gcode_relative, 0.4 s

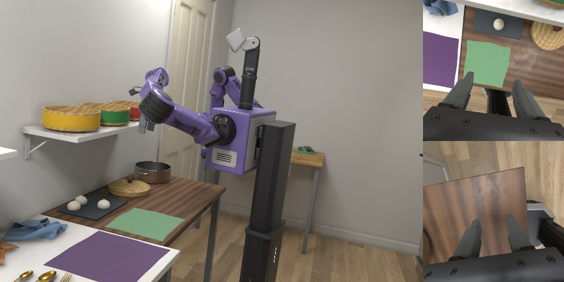R 362 -362 908, 2 -9 -100, -99 -17 0, 44. L 367 250 1187, 14 2 -99, 17 -99 0, 67. Base. Camera -567 1549 1457, 43 -88 -18, -88 -45 11

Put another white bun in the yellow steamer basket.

T2 G91 G1 X-1.8 Y-6.5 Z-95.4 A-0.2 B0.7 C0.1 S67.2
